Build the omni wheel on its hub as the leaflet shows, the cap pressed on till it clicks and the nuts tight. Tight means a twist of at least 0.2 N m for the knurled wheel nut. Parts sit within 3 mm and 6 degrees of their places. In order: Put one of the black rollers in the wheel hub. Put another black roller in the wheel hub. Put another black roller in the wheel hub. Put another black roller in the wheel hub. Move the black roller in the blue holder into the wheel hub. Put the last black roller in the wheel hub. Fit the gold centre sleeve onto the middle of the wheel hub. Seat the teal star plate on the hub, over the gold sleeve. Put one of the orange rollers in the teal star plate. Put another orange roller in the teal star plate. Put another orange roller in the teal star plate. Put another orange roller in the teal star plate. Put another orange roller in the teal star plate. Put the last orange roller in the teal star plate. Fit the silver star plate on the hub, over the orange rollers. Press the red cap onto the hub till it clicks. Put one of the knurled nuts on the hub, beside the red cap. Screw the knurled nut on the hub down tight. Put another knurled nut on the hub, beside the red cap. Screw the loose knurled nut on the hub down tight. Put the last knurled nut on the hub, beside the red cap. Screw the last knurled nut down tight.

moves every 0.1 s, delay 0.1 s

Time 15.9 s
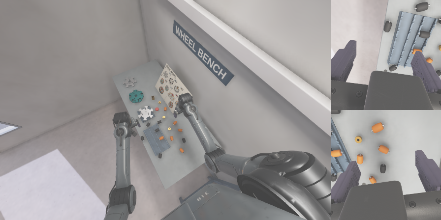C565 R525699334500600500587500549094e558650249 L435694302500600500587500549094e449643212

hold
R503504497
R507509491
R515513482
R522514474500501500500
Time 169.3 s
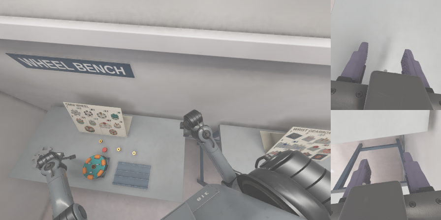C565 R526674293500600500508500600056e573648221 L312709250452588497495500600058e405632198

L500500498
L499500495 B501500498
L498500491500499500500 B502499495
L498499489 B502499493
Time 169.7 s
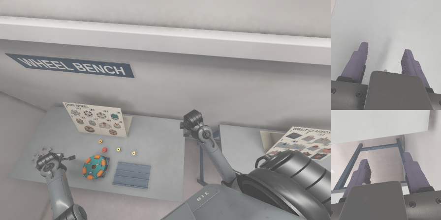C565 R526674293500600500508500600056e573648221 L312709249452588497494500600058e405633197

L499500487500498500500 B503499492
L498501482 B504499490
L497500480500498500500 B504498489
L497500478500497500500 B504498487
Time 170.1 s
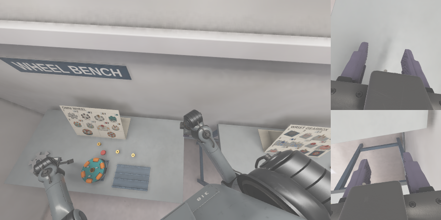C565 R526674293500600500508500600056e573648221 L311709242452588496492500600058e406634192

L498500475500497500500 B505498485
L497500472500497500500 B506498484
L497500469500497500500 B506497483
L498500467500496500500 B506497482
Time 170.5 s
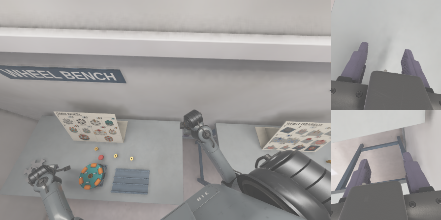C565 R526674293500600500508500600056e573648221 L310709230453588494487500599058e408637185

L498500466500496500500 B507497480
L498500464500496500500 B507497479
L498500462500496500500 B507497478
L500501460500495500500 B507497478
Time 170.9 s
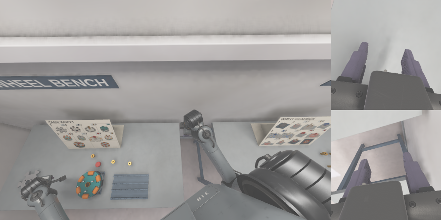C565 R526674293500600500508500600056e573648221 L308709215453588491481500598058e411639177

L500500460500495500500 B508496477
L500500460500496500500 B508496477
L501500460500496500500 B508496477
L502500458499495500500 B508496476
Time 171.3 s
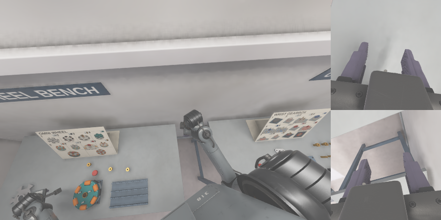C565 R526674293500600500508500600056e573648221 L308709197454588488475500597058e415641169

L503500458499495500500e509501480 B508496476
L504500459500495501500e510501480 B508496476
L505500458500495500500 B508497476
L506500460500496500500 B508497477
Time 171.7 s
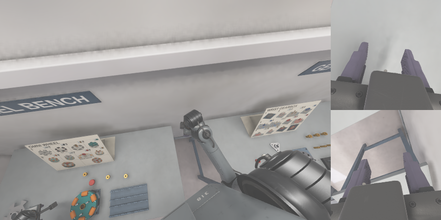C565 R526674293500600500508500600056e573648221 L310709178454588484467500595058e419641160

L506500462500496500500 B508497478
L507501462500495500500 B508497478
L507501464500496500500 B507497478
L506500465500496500500 B507497480
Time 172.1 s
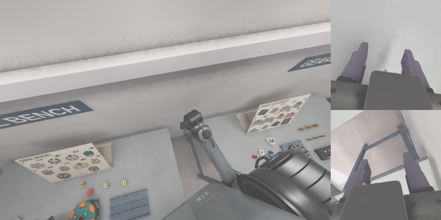C565 R526674293500600500508500600056e573648221 L312709162456588481461500592058e424642155

L507500467500496500500 B507497481
L507500470500497500500 B506497482
L507500472500497500500 B506497483
L507500474499497500500 B505498485
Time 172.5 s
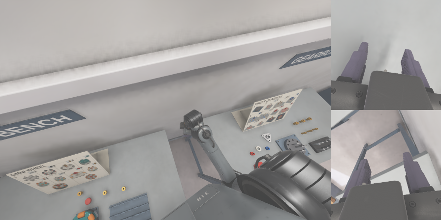C565 R526674293500600500508500600056e573648221 L315709147457588479456500590058e427642152

L506500477500497500500 B505498486
L505499479500497500500 B504498487
L505500482 B504499489
L505500485500498500500 B503499491
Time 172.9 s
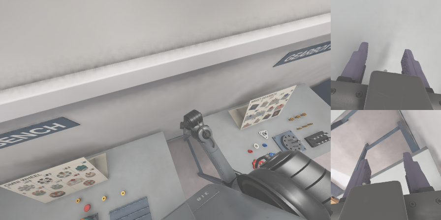C565 R526674293500600500508500600056e573648221 L317709138458588477453500588058e429642150

L503500488 B503499493
L503501492 B502499495
L502500494 B501499497
B500500498
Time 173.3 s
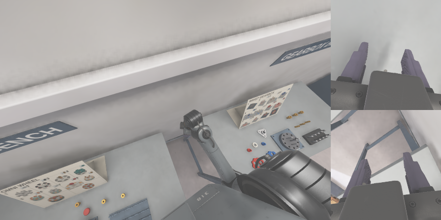C565 R526674293500600500508500600056e573648221 L319709133458588477451500587058e430642149

L500500499500499500500
hold
hold
hold
hold
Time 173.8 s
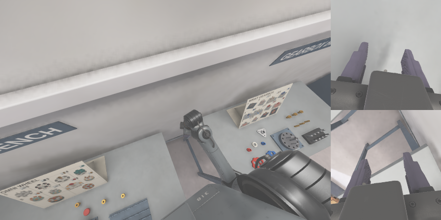C565 R526674293500600500508500600056e573648221 L319709132458588476451500587058e430642149

R500502500 L500499500
R500505500e500505500 Le501505500
R500507500e500508500 Le502508500
R500508500e500510500 Le502510500
R500509500e500510500 Le501511500
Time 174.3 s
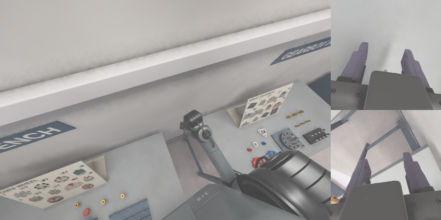C565 R526674293500600500508500600056e573648221 L319707132458588476451500587058e431642149

R500512500e500513500 Le501513500
R500514500e500514500 Le501515500
R500515500e500516500 Le501516500
R500516500e500517500 Le501518501
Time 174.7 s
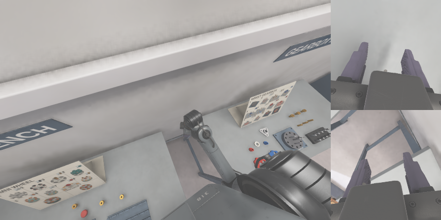C565 R526674293500600500508500600056e573648221 L319701132458588476451500587058e432642149

R500518500e500519500 Le501519502
R500519500e500520500 Le500521502
R500520500e500521500 Le499522503
R500521500e500521500 Le499522504
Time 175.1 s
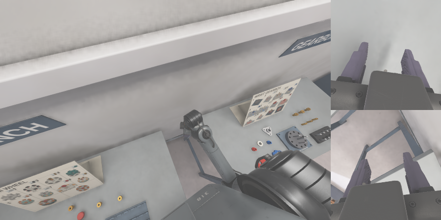C565 R526674293500600500508500600056e573650221 L319695132458588476451500587058e432644149

R500522500e500520500 Le498521504
R500522500e500520499 Le497521504
R500522500e500520499 Le497521504
R500522500e500520500 Le496521505
